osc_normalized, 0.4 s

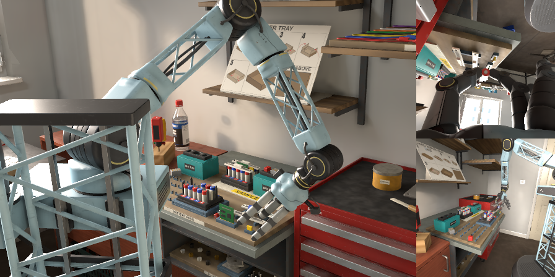R 420 -351 961, 38 57 -73, -89 45 -12, 12, tips 0 -19 175, 30 111 168, 0 16 177, -30 110 168. Base. Camera -934 -416 1633, 94 16 -31, 16 -99 -4

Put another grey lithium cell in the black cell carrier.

[0.248, 0.218, 0.194, -0.214, -0.477, 0.562, 0.99, 0.000, 0.000, 0.000, 0.000, -0.051, 0.028, 0.000, 0.000, 0.000, 0.000, -0.058, 0.032, 0.000, 0.000, 0.000]
